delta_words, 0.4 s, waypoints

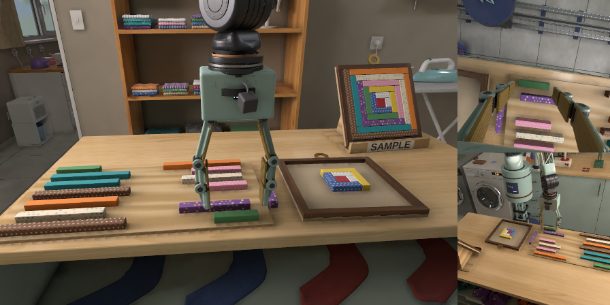R 12 308 504, 0 100 0, -100 0 -9, 100. Base. Camera 371, 0 40 92, 100 0 0

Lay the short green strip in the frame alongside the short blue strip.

R down 29 tipaway 0 B500500500
